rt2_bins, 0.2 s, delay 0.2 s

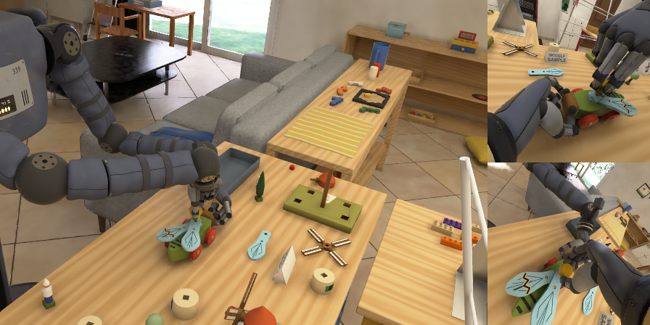R 557 103 102, -1 1 -100, -30 95 1, 24, tips 15 27 124, 24 66 125, 6 65 125, -10 43 56, -22 42 51. L 563 158 28, -10 -79 -60, -99 12 0, 26, tips 16 -21 107, 16 -78 108, 6 -45 62, -10 -43 56, -22 -42 51. Camera 912 -781 781, -24 84 -49, 94 33 11

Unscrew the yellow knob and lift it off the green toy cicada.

0 127 124 139 128 127 127 231 128 128 128 128 128 128 128 128 128 128 128 128 128 128 128 128 128 128 128 128 128 227 128 132 130 128 124 130 128 128 128 128 128 128 128 128 128
